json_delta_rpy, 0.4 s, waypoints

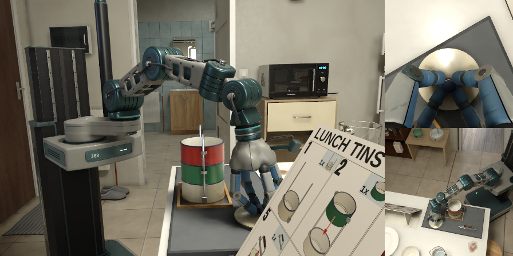R 759 122 46, 16 6 -98, -42 -90 -12, 21, tips 0 -20 156, 20 0 156, 0 20 156, -20 0 156. Camera 1129 -415 349, -73 66 -18, 67 74 -3

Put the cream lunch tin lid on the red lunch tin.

{"arm": {"position": {"x": -0.7, "y": -0.2, "z": 36.4}, "rotation": {"roll": 0.0, "pitch": -0.1, "yaw": 0.0}, "grip": 0.04, "thumb": {"thumb_x": 0.0, "thumb_y": 8.1, "thumb_z": -3.0}, "index": {"index_x": -12.6, "index_y": -0.5, "index_z": -5.9}, "middle": {"middle_x": 0.0, "middle_y": -11.0, "middle_z": -4.7}, "ring": {"ring_x": 10.5, "ring_y": 0.0, "ring_z": -4.4}}}
